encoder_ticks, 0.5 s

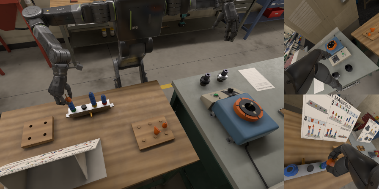R joints 106 99 -116 120 -127 62 -112, 359 -486 983, 1 9 -100, 82 -58 -5, 20, tips 15 27 125, 24 61 125, 6 63 124, -10 43 56, -22 42 51. L joints 101 86 -61 128 91 -93 41, 333 350 1224, 0 0 -100, -100 0 0, 96, tips 15 12 123, 21 -106 124, 4 -106 125, -13 -107 122, -28 -104 102. Torso joints 361. Base. Camera 917 -317 1640, -57 25 -78, 33 94 6
3251,3175,731,3414,602,2757,777,20,15,27,125,24,61,125,6,63,124,-10,43,56,-22,42,51,3201,3027,1353,3500,3078,984,2516,96,15,12,123,21,-106,124,4,-106,125,-13,-107,122,-28,-104,102,361,0,0,2048

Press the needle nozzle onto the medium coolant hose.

3236,3168,713,3405,584,2733,795,5,16,42,121,23,53,123,6,58,123,-10,43,56,-22,42,51,3200,3024,1353,3498,3077,983,2517,96,15,12,123,21,-106,124,4,-106,125,-13,-107,122,-28,-104,102,361,0,0,2048
